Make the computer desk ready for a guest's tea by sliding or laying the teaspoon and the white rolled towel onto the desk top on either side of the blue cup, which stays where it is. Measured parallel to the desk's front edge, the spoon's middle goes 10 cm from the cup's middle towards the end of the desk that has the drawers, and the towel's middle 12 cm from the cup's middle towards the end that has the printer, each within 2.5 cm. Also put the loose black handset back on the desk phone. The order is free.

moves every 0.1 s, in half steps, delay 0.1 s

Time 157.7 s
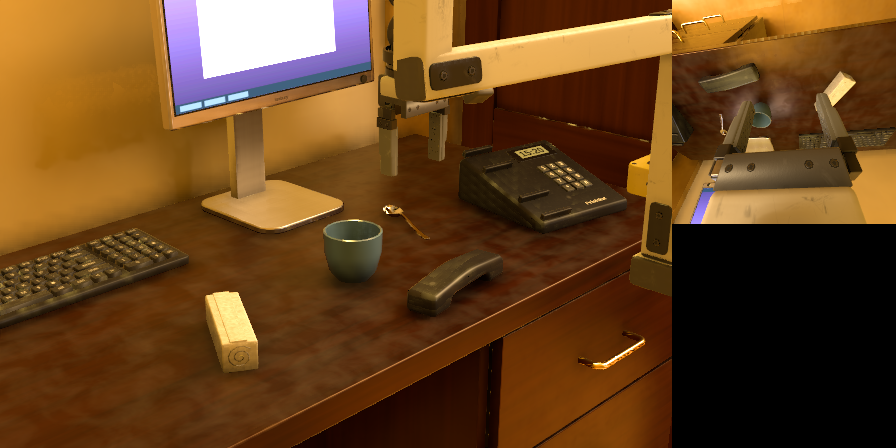C521 R522593534500600500428500431068

hold
R492506501500502500500
R481516500500506500500
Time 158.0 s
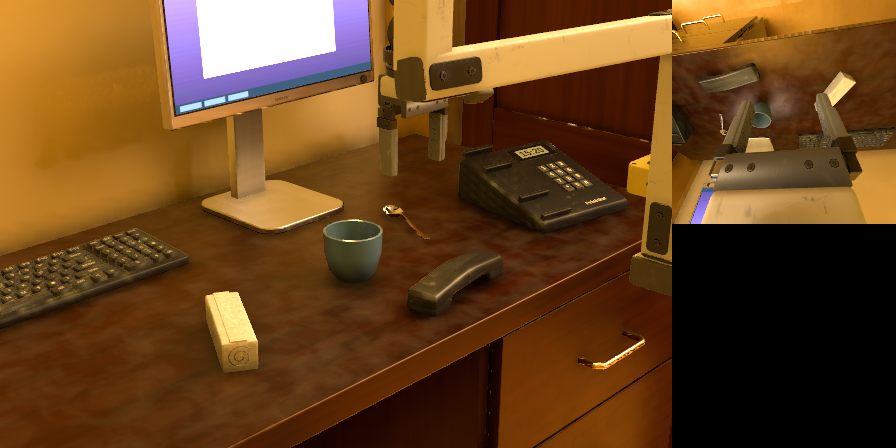C521 R521593535500600500427500431068

R460530501500510500500
R439548502500516500500
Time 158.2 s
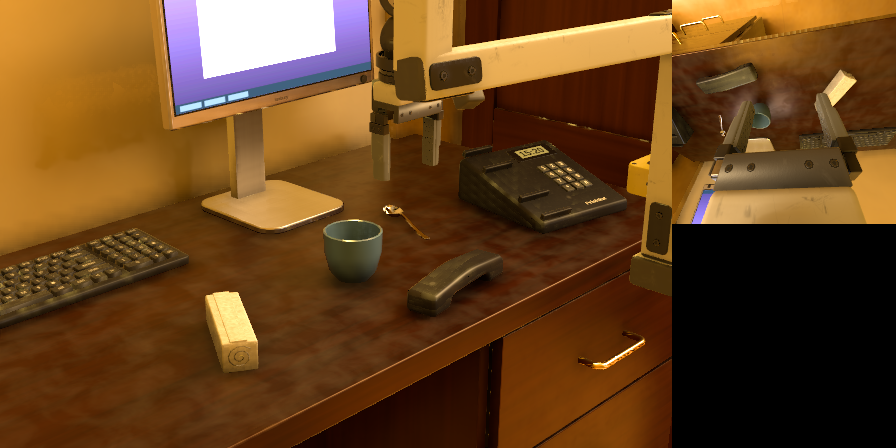C521 R517596535500600500425500434068

R424560506500522500500
R417564506500524500500
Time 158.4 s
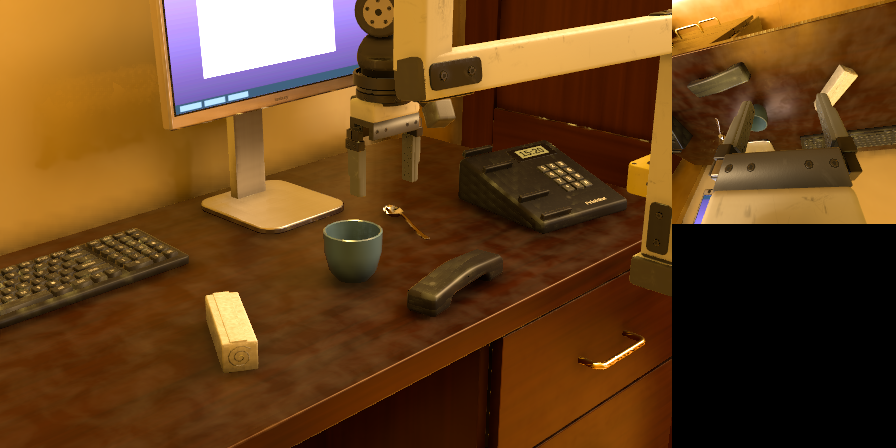C521 R509602535500600500420500440068

R415566505500522500500
R415566505501522502500
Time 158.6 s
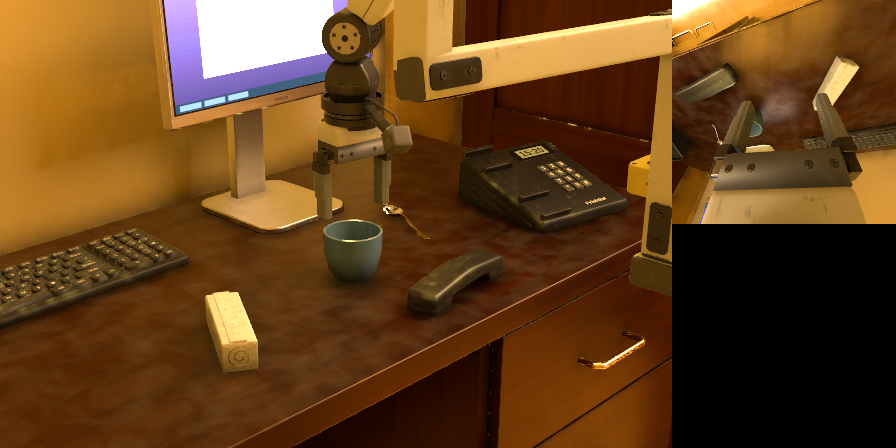C521 R500609536501600500415500447068

R417566504501524502500
R417566504500524500500
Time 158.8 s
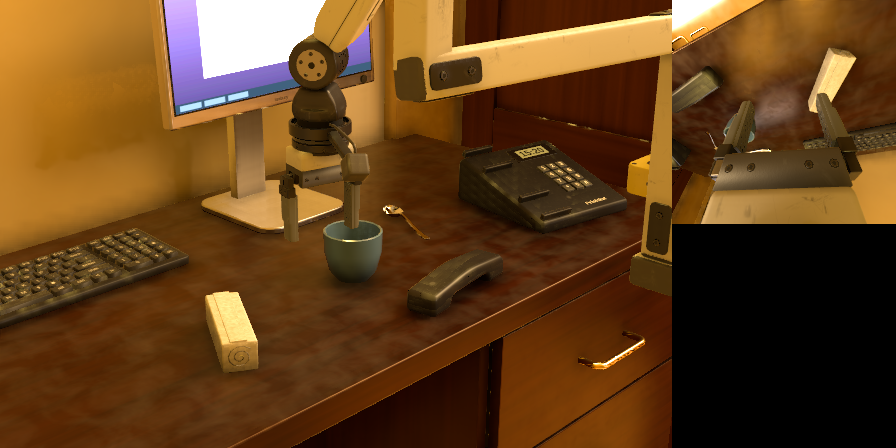C521 R491616536500600500411500454068

R417566504500522500500
R417566504501522502500
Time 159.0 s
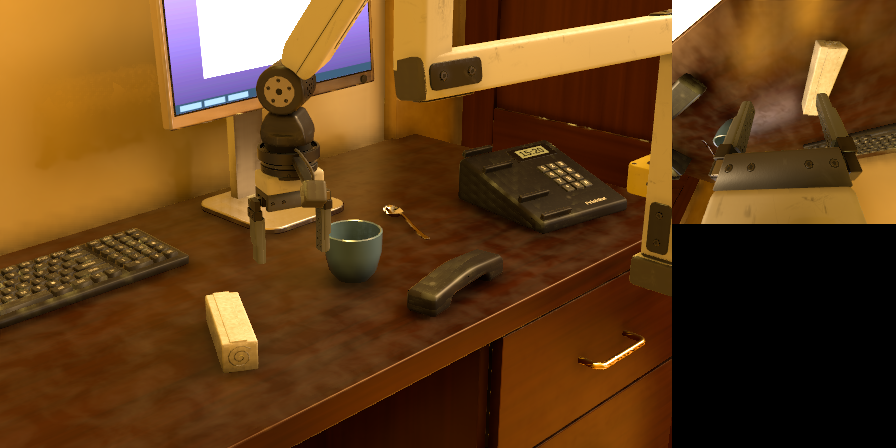C521 R483623537501600500408501462068

R425562505501522502500
R440558504500518500500
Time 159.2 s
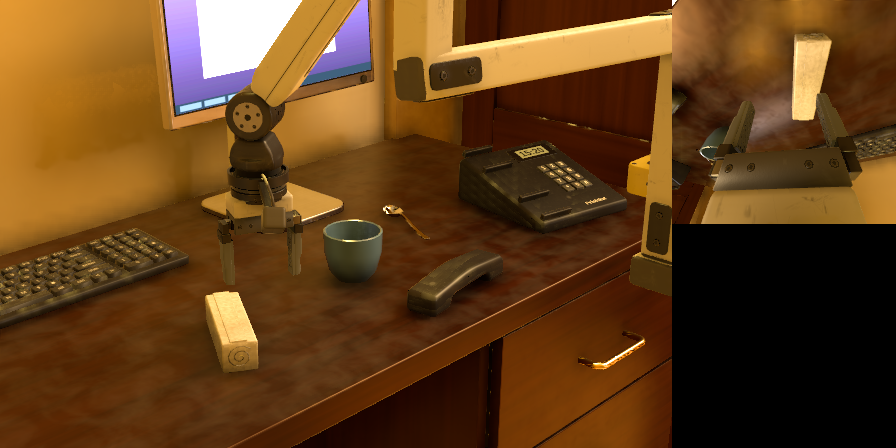C521 R475630537500600500405500469068

R459546504500512500500
R479534501501508502500
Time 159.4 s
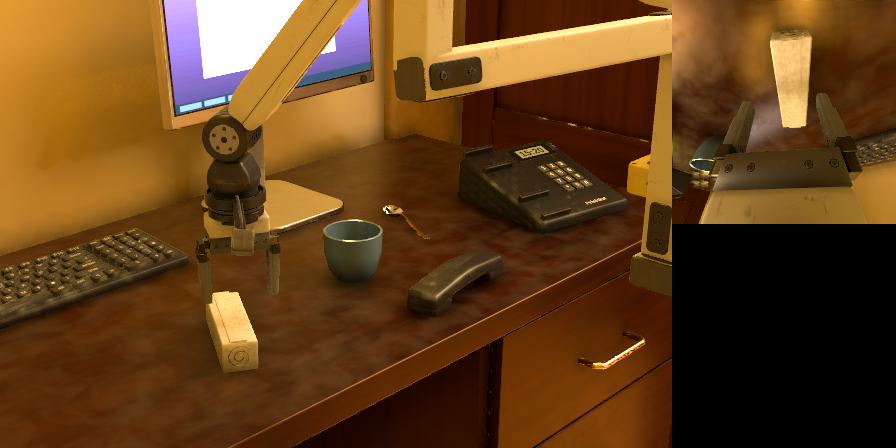C521 R470635538501600500403501474068

R492518501
hold
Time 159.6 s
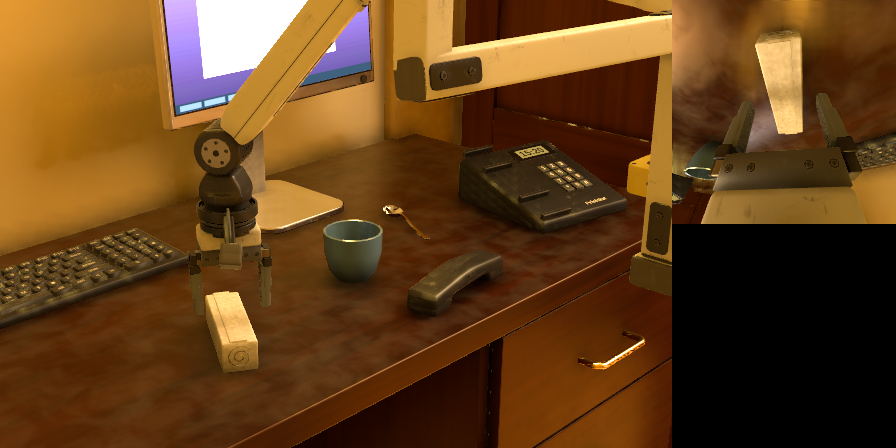C521 R469638538500600500403500476068

R498500501
R500500500
hold
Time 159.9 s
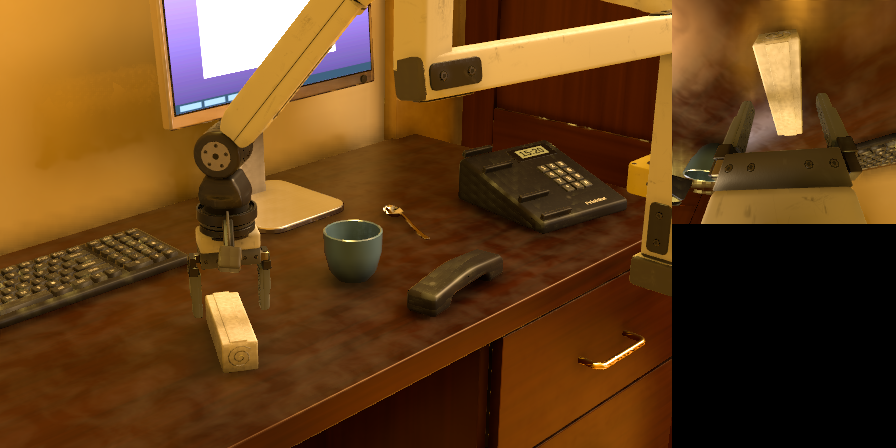C521 R469638538500600500403500476068

R501504502
R497514510
R495528515
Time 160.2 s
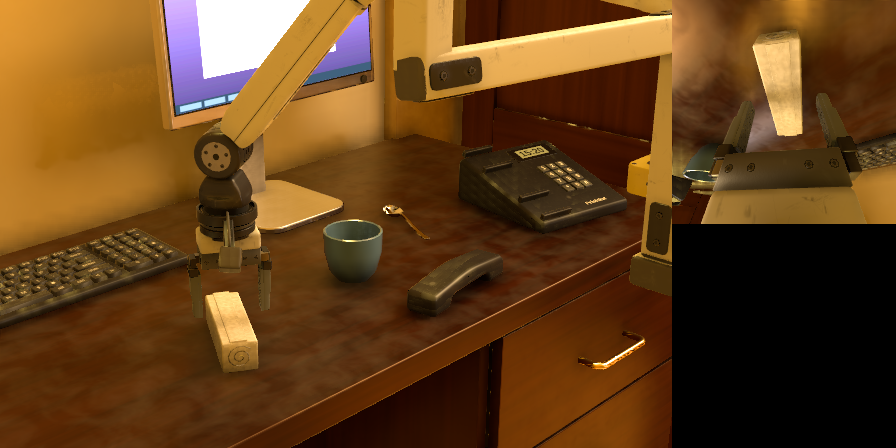C521 R469639538500600500403500476068

R496542514
R497550510
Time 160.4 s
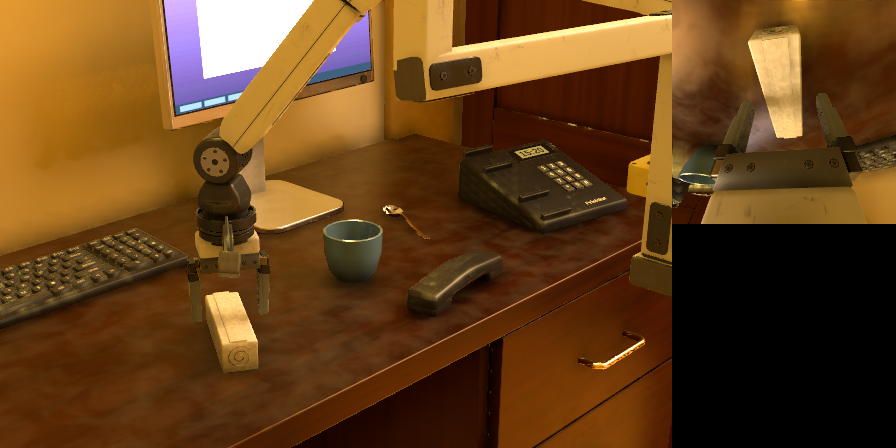C521 R468642540500600500403500476068

R499542504
R501528502
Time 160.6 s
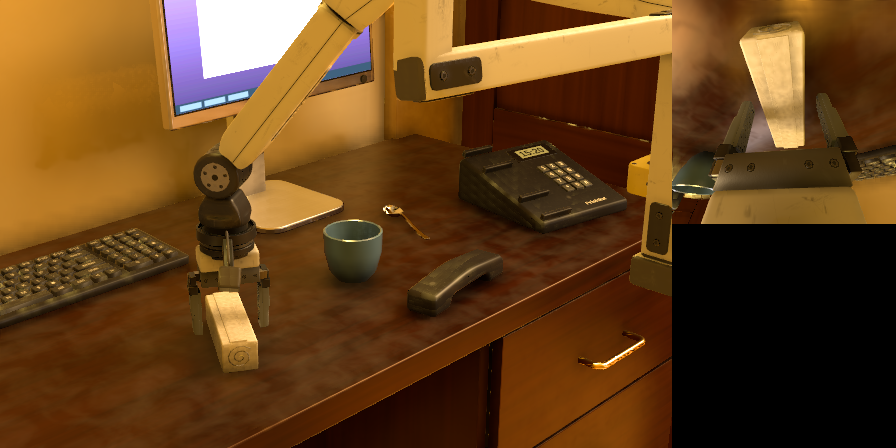C521 R468647540500600500403500476068

R500514500
hold
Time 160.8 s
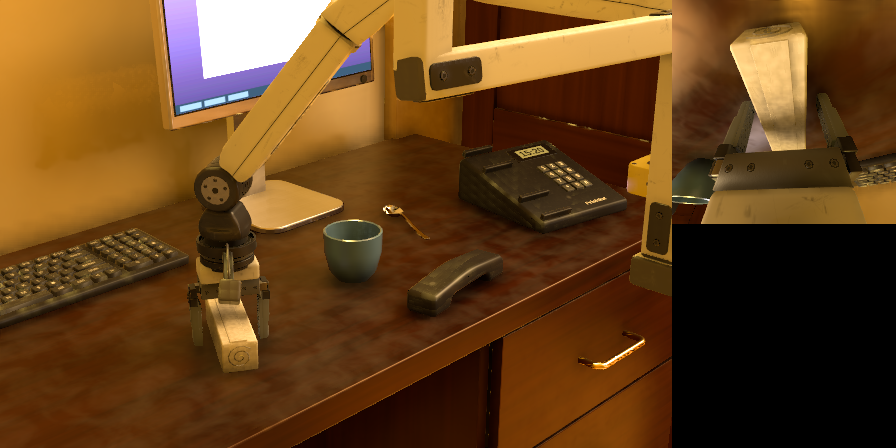C521 R468650541500600500403500476068

hold
R500500500500500500460
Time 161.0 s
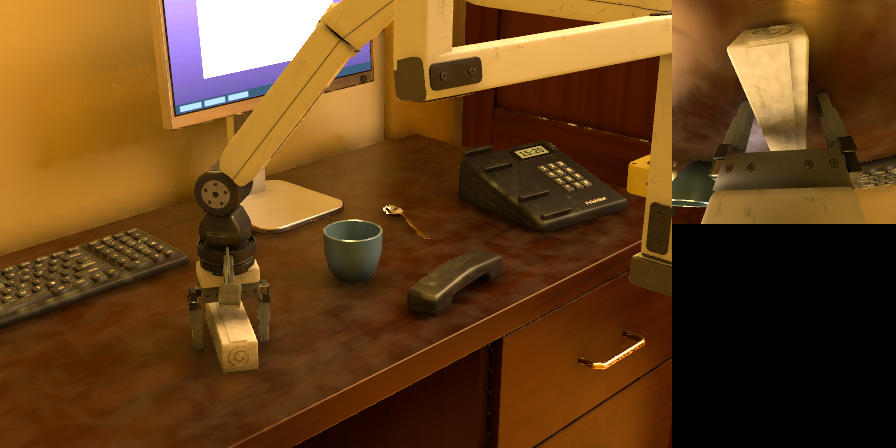C521 R468650541500600500403500476068

R500500500500500500460
R500500500500500500460
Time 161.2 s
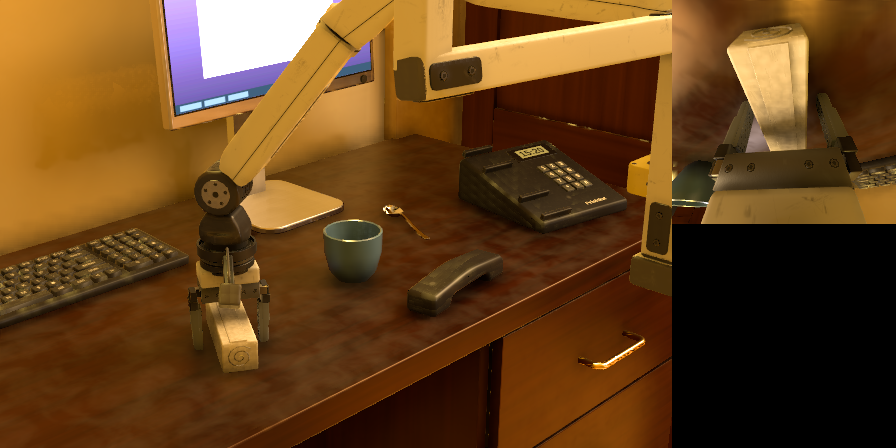C521 R468650541500600500403500476058

R500500500500500500460
R500500500500500500490
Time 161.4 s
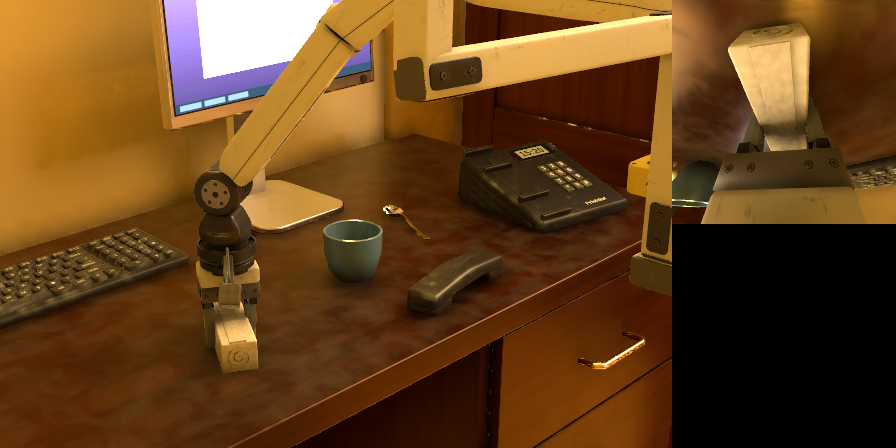C521 R468650541500600500403500476021

R500500500500500500492
R500496500500500500490
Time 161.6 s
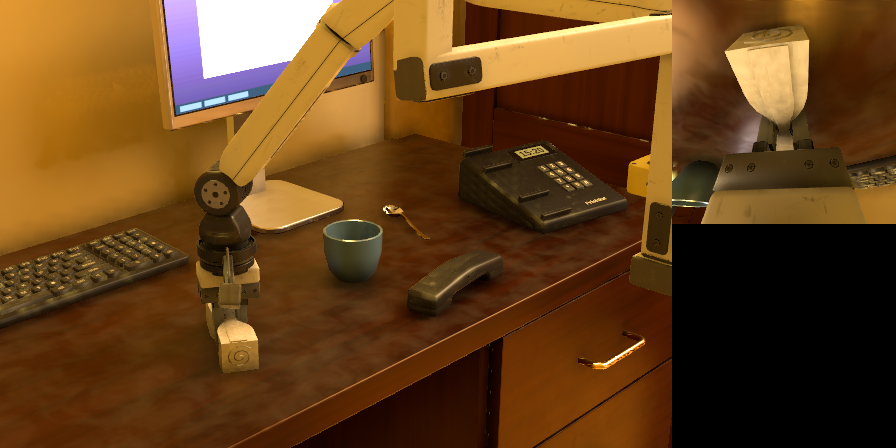C521 R468650541500600500403500476023

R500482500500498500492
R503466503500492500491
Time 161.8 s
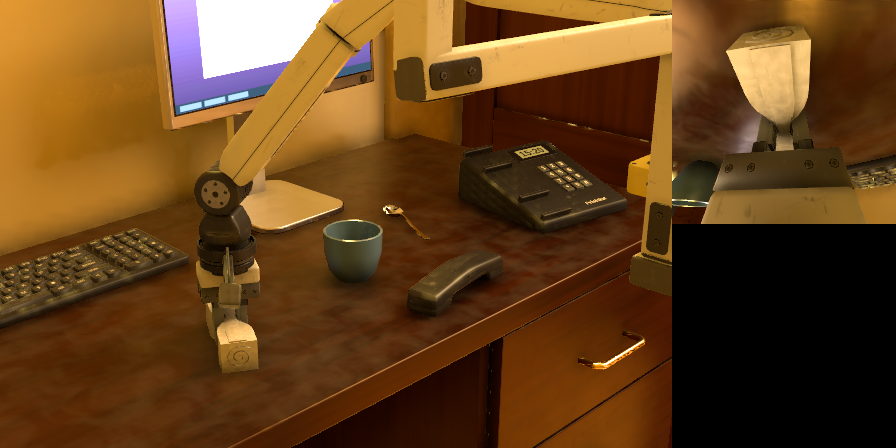C521 R468649541500600500403500476020

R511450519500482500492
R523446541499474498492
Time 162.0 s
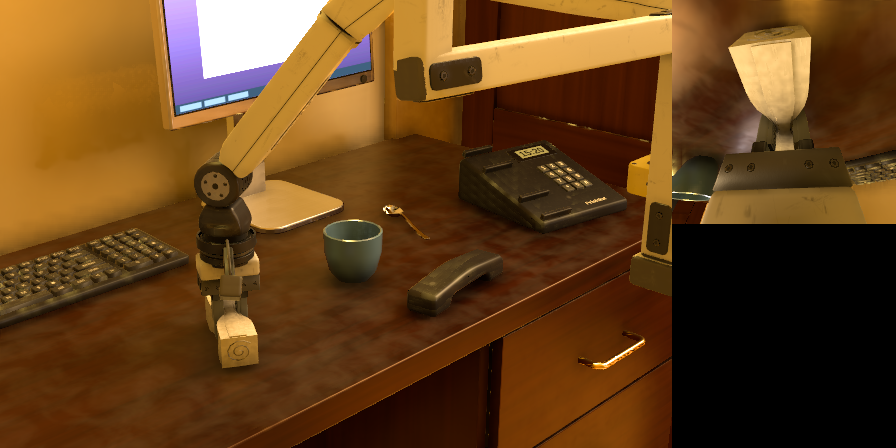C521 R468645541500600500404500472025

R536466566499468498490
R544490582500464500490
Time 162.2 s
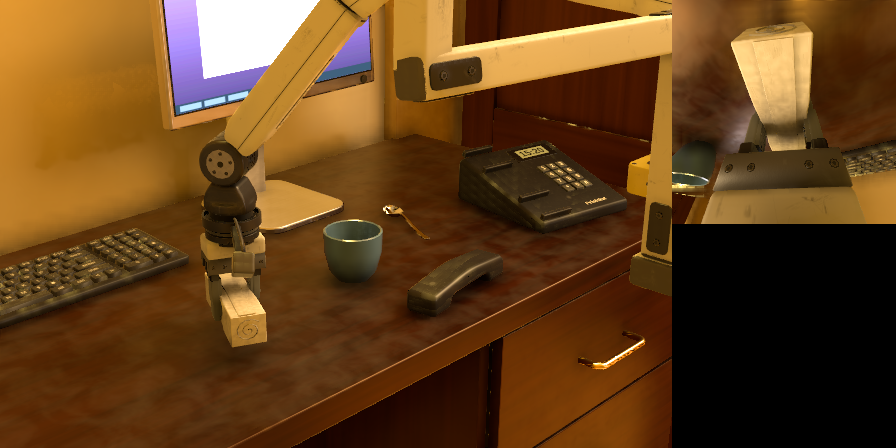C521 R470641545500600500406500465036

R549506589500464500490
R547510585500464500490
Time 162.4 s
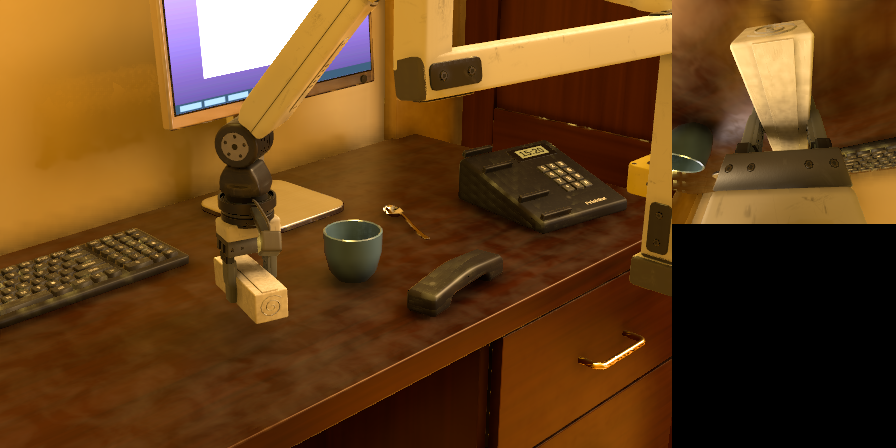C521 R476639555500600500414500450040

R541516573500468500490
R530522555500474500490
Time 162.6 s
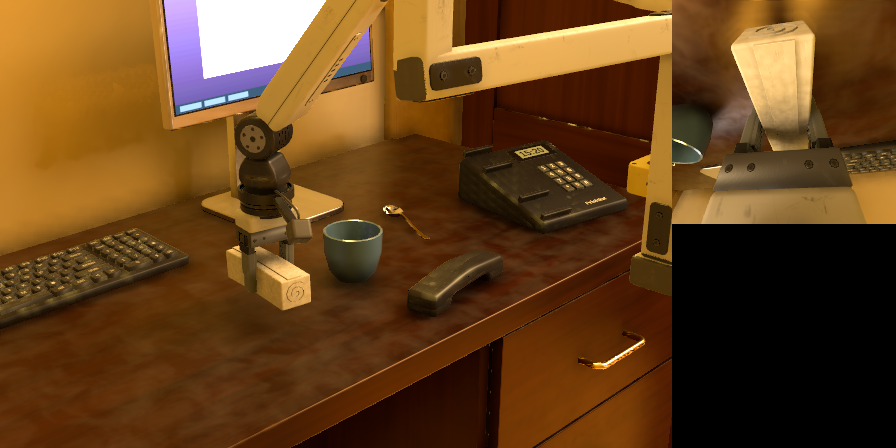C521 R481641564500600500421500439041

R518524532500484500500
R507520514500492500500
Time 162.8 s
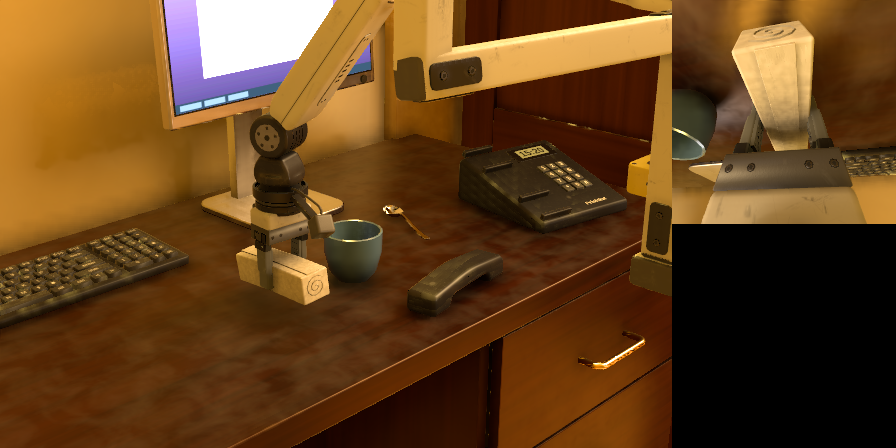C521 R484643569500600500426500433041

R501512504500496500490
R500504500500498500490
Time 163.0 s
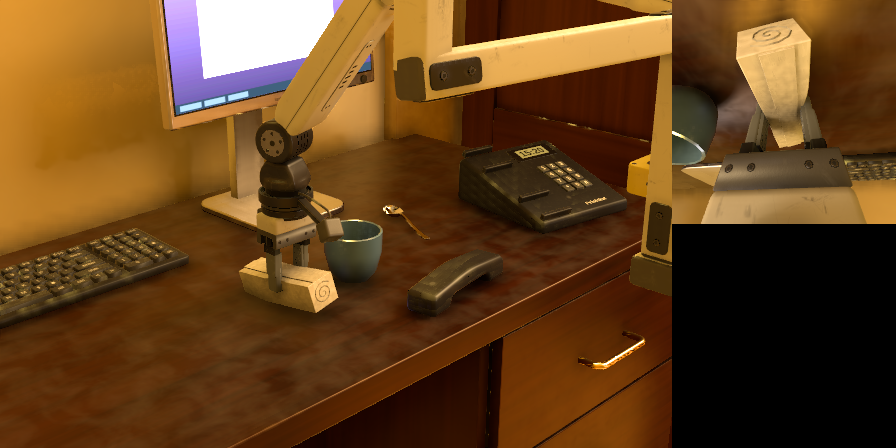C521 R484645570500600500427500431032

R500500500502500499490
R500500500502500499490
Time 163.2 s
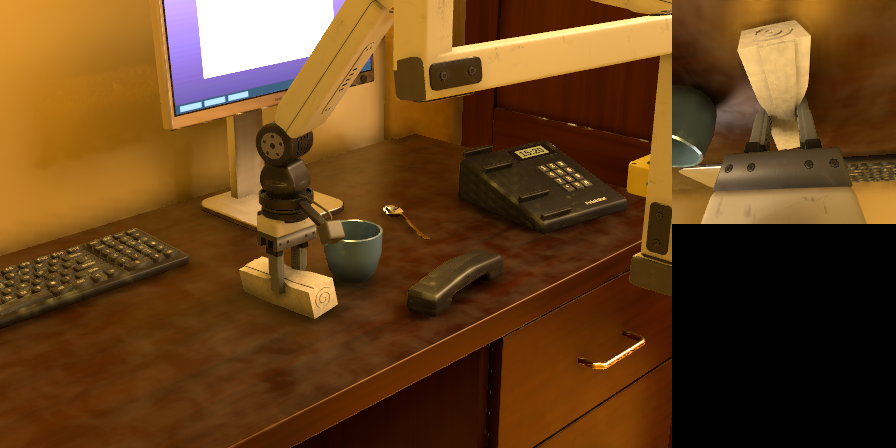C521 R484645570500600500428500431024

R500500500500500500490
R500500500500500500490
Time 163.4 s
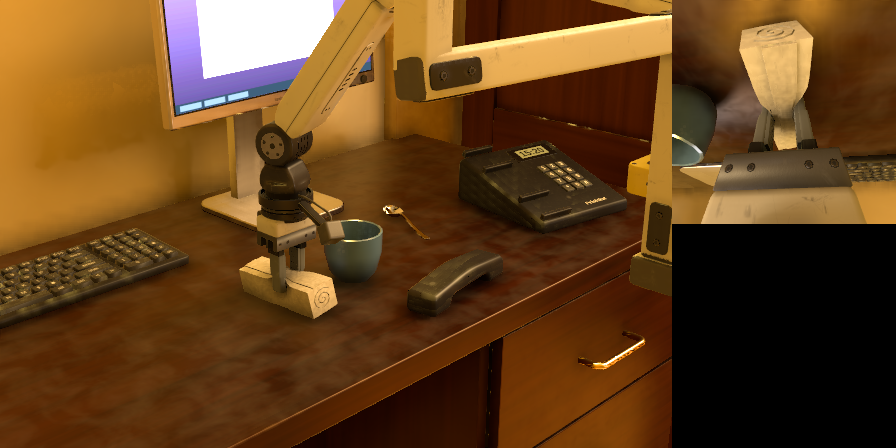C521 R484645570500600500428500431019

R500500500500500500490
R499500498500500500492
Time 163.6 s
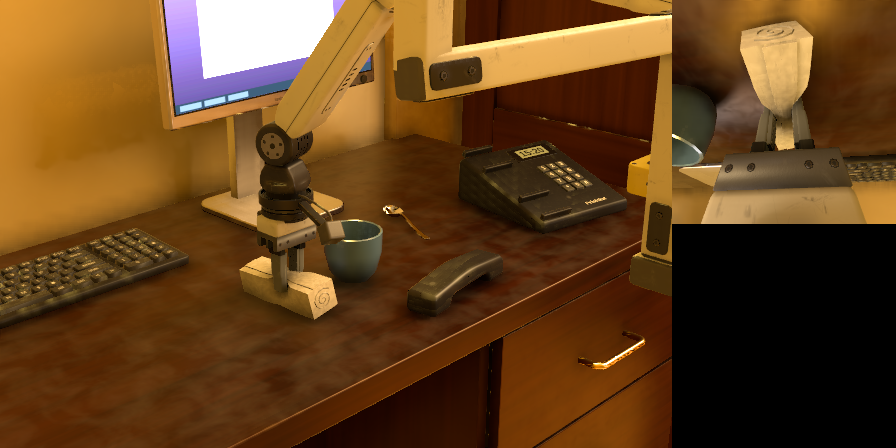C521 R484645570500600500428500431015

R500500500500500500492
R500500500500500500493
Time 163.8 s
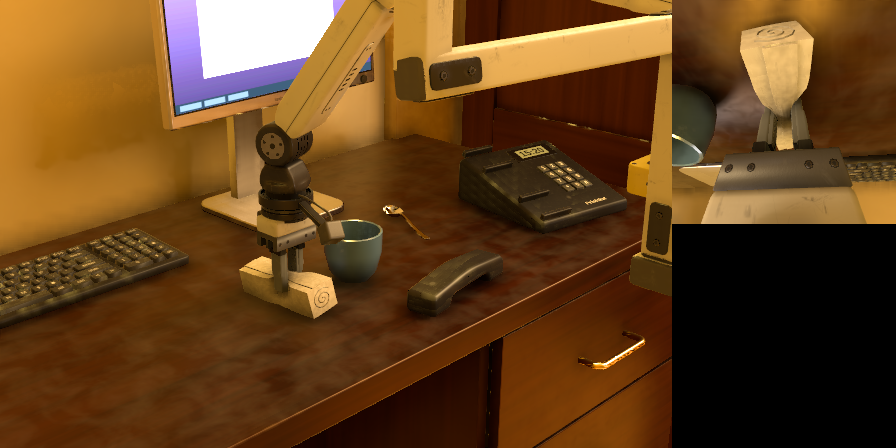C521 R484645570500600500428500431014

R500500500500500500493
R500500500500500500493
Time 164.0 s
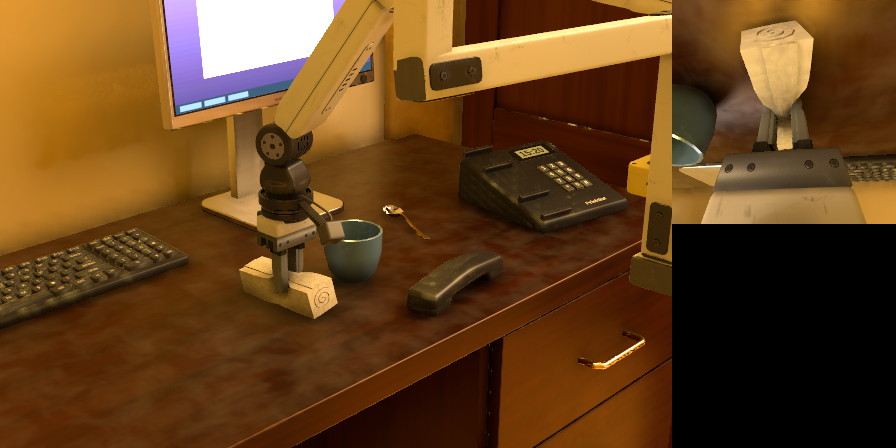C521 R484645570500600500428500431013

hold
hold
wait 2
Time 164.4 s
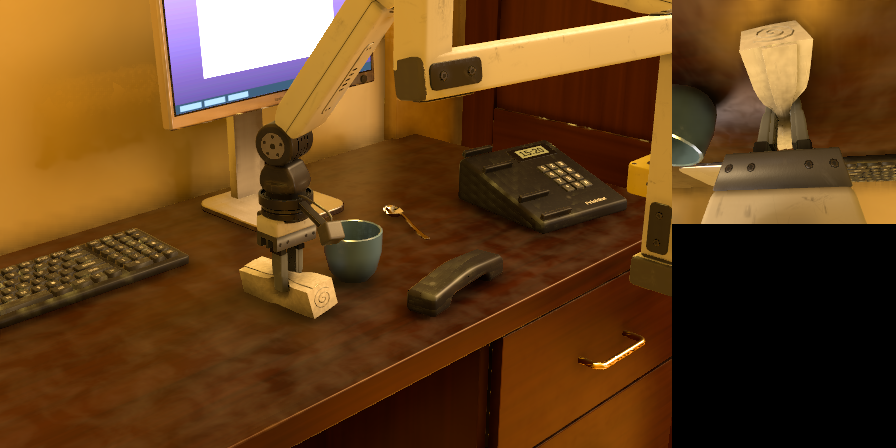C521 R484645570500600500428500431013

hold
hold
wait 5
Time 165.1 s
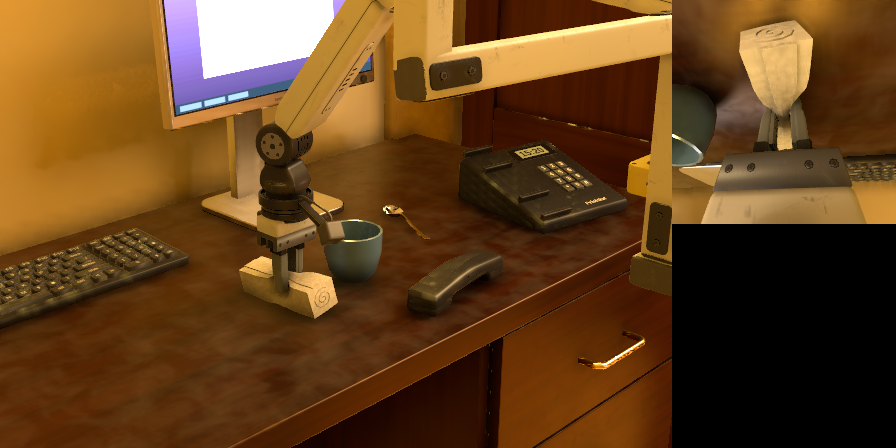C521 R484645570500600500428500431013

hold
hold
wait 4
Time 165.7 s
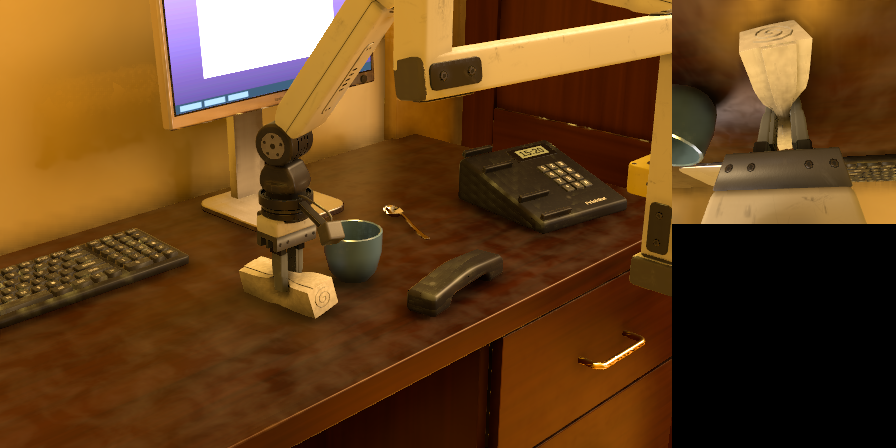C521 R484645570500600500428500431013

hold
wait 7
R500510500
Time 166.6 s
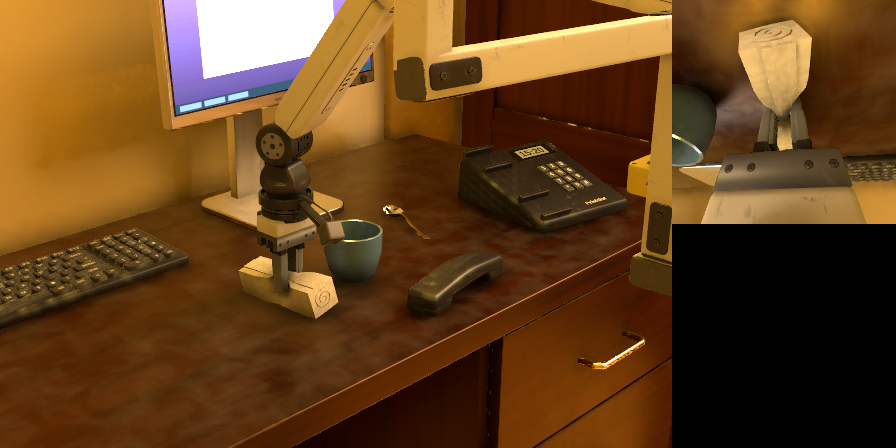C521 R484645570500600500428500431013

R500518500
R500522500
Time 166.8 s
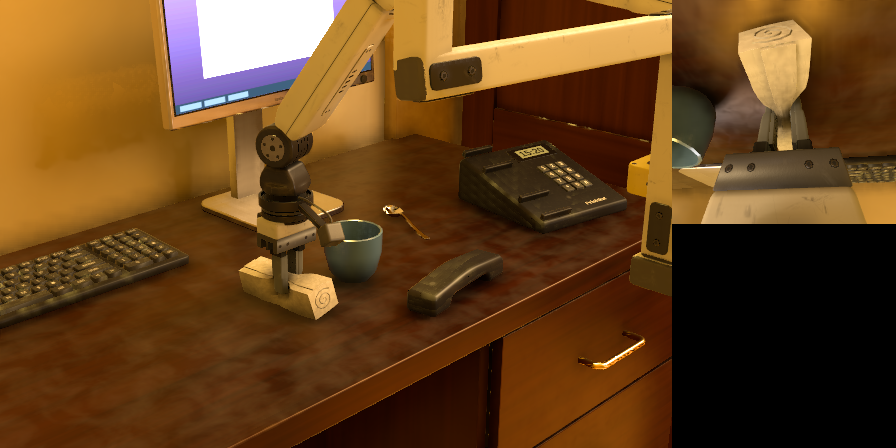C521 R484647570500600500428500431013

R500520500
R502516499
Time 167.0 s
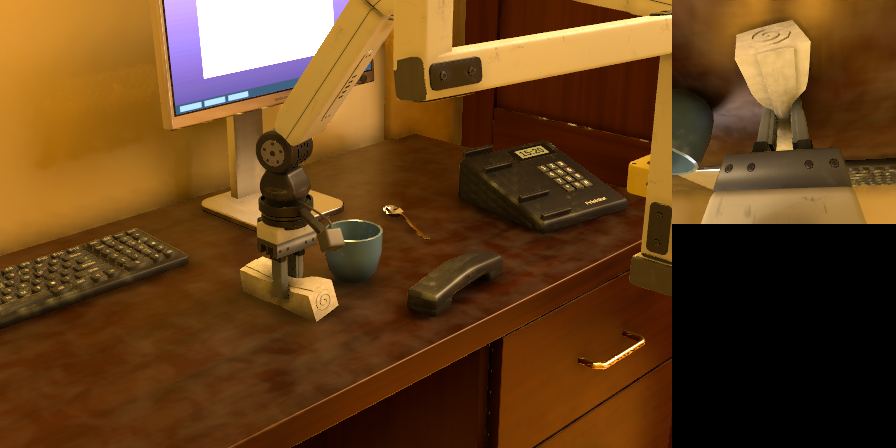C521 R484648570500600500428500431014

R502512499498500501540
R501512497497500499540
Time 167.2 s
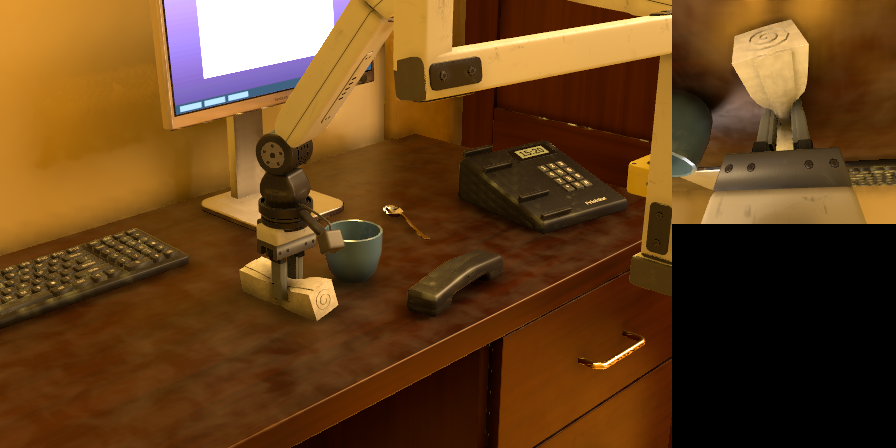C521 R484648571499600500428500431022

R501512497499500498540
R500506500500500500518
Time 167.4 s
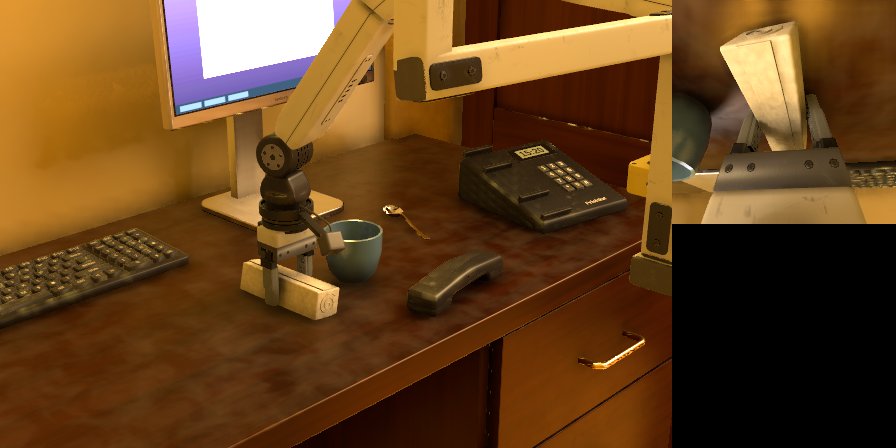C521 R484650570500600500428500431062

hold
hold
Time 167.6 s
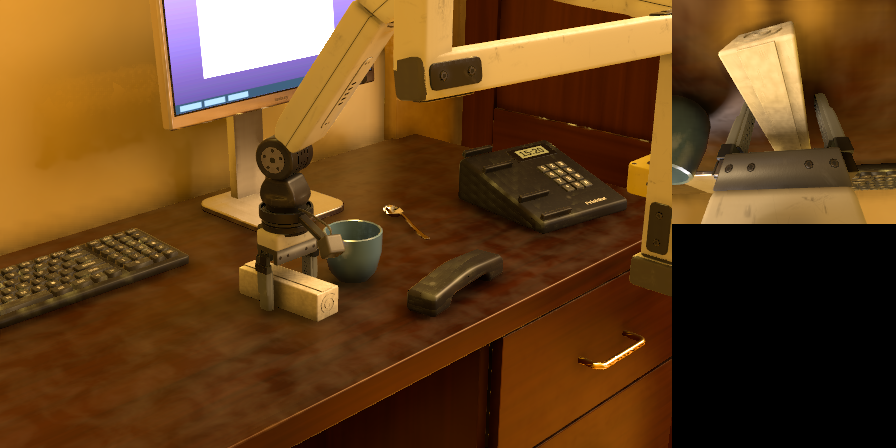C521 R484650570500600500428500431064

R500496500
R500482500
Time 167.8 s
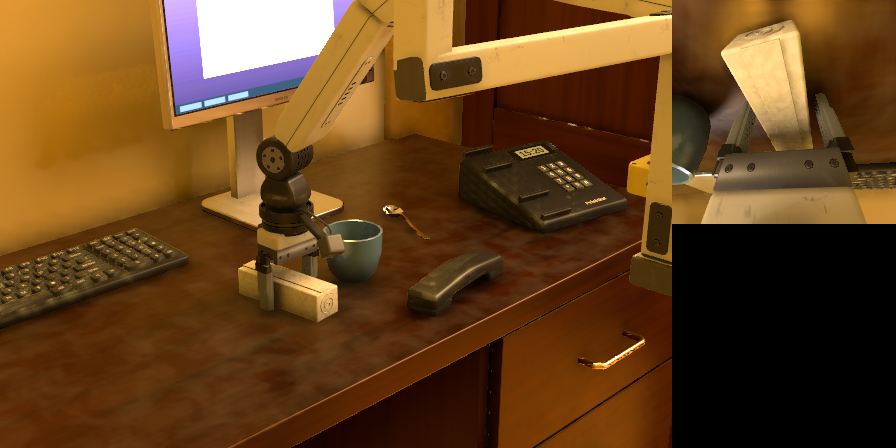C521 R484650570500600500428500431064

R502464499500502500500
R508436499500506500500
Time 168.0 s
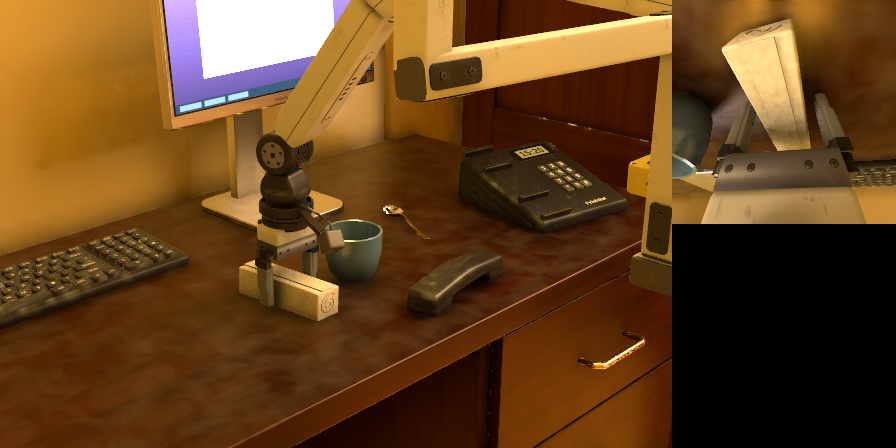C521 R484646570500600500428500431064

R517416500497512499500
R530426502496524499500
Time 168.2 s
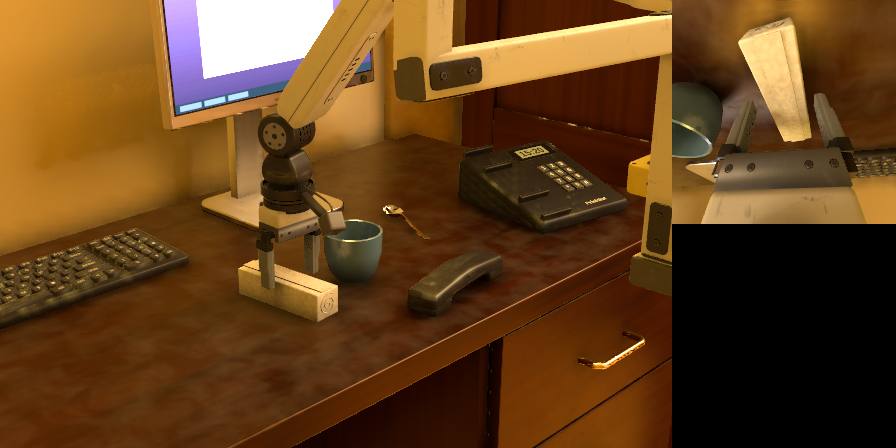C521 R486637570500600499425499434064

R545450501493532498504
R549474500491536499500
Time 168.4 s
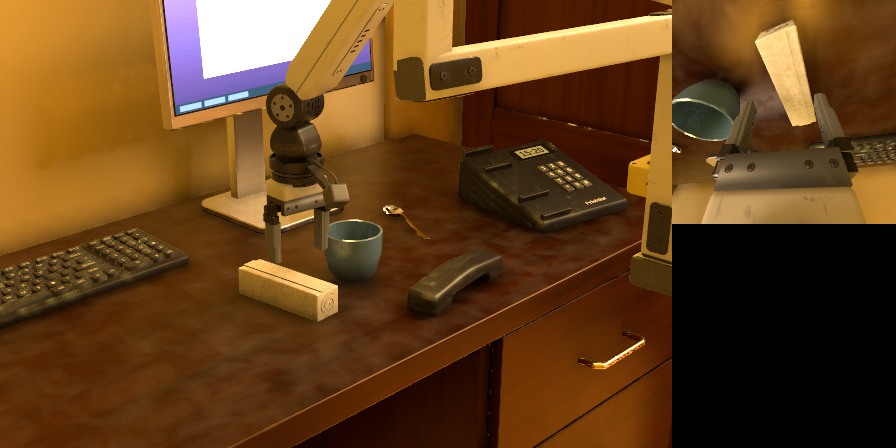C521 R491632570500600497418498443068

R549488500491538499500
R549498502492538501500
